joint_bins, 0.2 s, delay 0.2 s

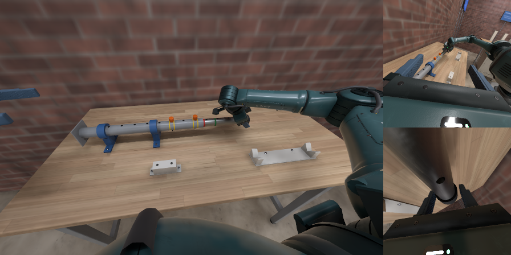R joints 90 54 -98 102 -127 105 -28, 498 -395 73, 17 -65 -74, 93 -15 35, 57. L joints 36 45 7 96 -53 88 -44, 442 262 294, 14 -99 -7, -99 -14 1, 110. Torso joints 355. Base. Camera 111 -24 432, 73 -22 -65, -28 -96 0

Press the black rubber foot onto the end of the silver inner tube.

153 130 123 132 152 134 124 179 126 128 128 128 128 128 127 255 130 128 128 128
